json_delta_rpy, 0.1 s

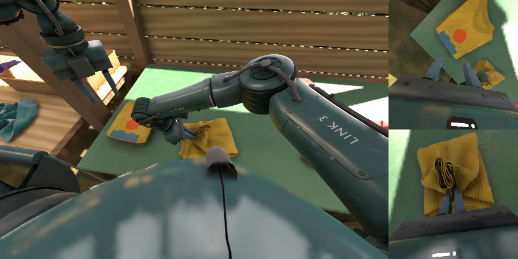R 372 60 44, 19 -61 -77, -96 -28 0, 8. L 357 309 229, -1 0 -100, 64 -76 -1, 50. Base. Head 9 54. Camera 101 11 471, 58 9 -81, 15 -99 0

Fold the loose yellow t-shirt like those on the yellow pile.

{"right": {"rotation": {"roll": 0.0, "pitch": -0.2, "yaw": 0.0}}}
